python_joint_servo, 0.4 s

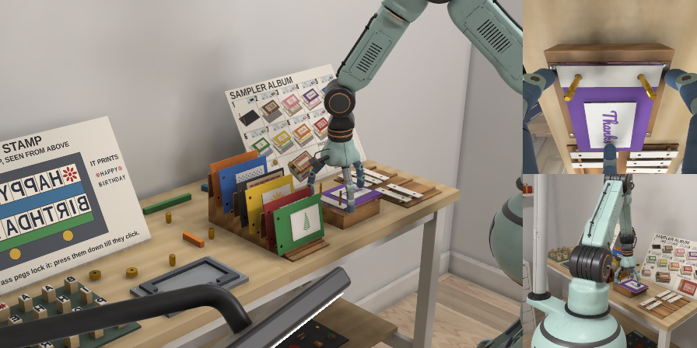R joints -17 32 111 -13 32 71, 423 115 57, -1 -9 -100, 74 -67 6, 132, tips 0 -74 146, 64 37 146, -64 37 147. Torso joints 276. Base. Camera -405 1675 821, 52 -77 -38, -82 -57 1
arm.servo_j([-0.298, 0.553, 1.937, -0.232, 0.566, 1.235])
arm.gripper.move(0.132)
arm.move_thumb(0.000, -0.074, 0.146)
arm.move_index(0.064, 0.037, 0.146)
arm.move_middle(-0.064, 0.037, 0.147)
torso.move(0.276)
base.move(0.000, 0.000, 0.000)

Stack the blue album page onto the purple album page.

arm.servo_j([-0.279, 0.460, 1.942, -0.158, 0.622, 1.138])
arm.move_thumb(0.000, -0.075, 0.146)
arm.move_middle(-0.064, 0.037, 0.146)
